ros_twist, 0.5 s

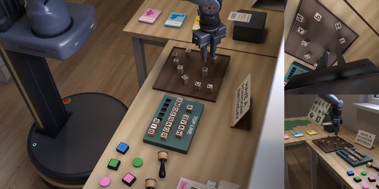R 646 90 77, 0 0 -100, 61 79 1, 28. Base. Camera 850 -839 869, -33 62 -72, 92 37 -10

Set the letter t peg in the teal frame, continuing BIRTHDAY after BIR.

twist: {linear: {x: 0.023, y: 0.083, z: -0.033}, angular: {x: 0.00, y: -0.01, z: 0.24}}
gripper: {position: 0.028}
cmd_vel: {linear: {x: 0.000, y: 0.000}, angular: {z: 0.000}}
